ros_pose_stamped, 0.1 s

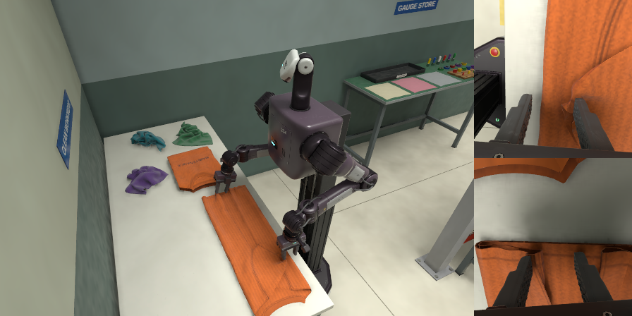R 317 -258 833, 29 0 -96, -96 0 -29, 44. L 194 241 844, 0 0 -100, 100 0 0, 44. Base. Camera 660 861 1921, -29 -75 -60, -92 39 -3
right_pose: {position: {x: 0.3175, y: -0.2580, z: 0.8332}, orientation: {x: -0.699, y: 0.700, z: -0.102, w: 0.101}}
right_gripper: {position: 0.0441}
left_pose: {position: {x: 0.1941, y: 0.2412, z: 0.8445}, orientation: {x: -0.707, y: -0.707, z: 0.001, w: 0.000}}
left_gripper: {position: 0.0438}
base: {forward: 0.0000, left: 0.0000, turn_left: 0.000}

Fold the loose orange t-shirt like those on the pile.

right_pose: {position: {x: 0.3087, y: -0.2577, z: 0.8332}, orientation: {x: -0.701, y: 0.702, z: -0.089, w: 0.089}}
left_pose: {position: {x: 0.1849, y: 0.2415, z: 0.8441}, orientation: {x: -0.707, y: -0.707, z: -0.002, w: 0.000}}
base: {forward: 0.0000, left: 0.0001, turn_left: 0.000}
